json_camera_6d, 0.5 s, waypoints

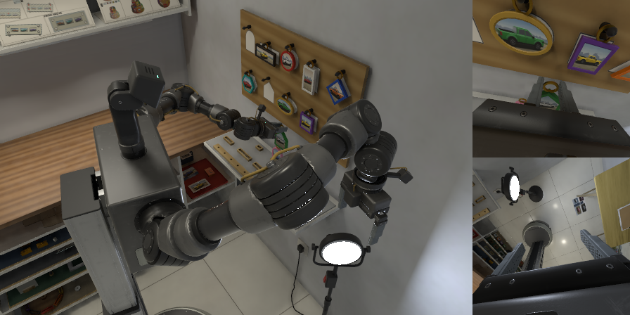R 290 152 891, 3 77 64, 37 58 -72, 110. L 197 -131 1609, 79 -8 61, 55 52 -65, 29. Base. Camera 1209, -3 -77 -63
{"right": {"position": [0.290, 0.152, 0.891], "rotation": [0.927, -0.256, 0.273, 0.373, 0.582, -0.722], "gripper": 0.110}, "left": {"position": [0.197, -0.131, 1.609], "rotation": [0.268, -0.848, -0.457, 0.548, 0.524, -0.651], "gripper": 0.029}, "base": [0.000, 0.000, 0.000]}

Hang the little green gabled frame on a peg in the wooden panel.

{"right": {"position": [0.290, 0.152, 0.891], "rotation": [0.927, -0.256, 0.272, 0.373, 0.582, -0.723], "gripper": 0.110}, "left": {"position": [0.092, -0.297, 1.661], "rotation": [0.267, -0.848, -0.457, 0.549, 0.524, -0.651], "gripper": 0.000}, "base": [0.000, 0.000, 0.000]}
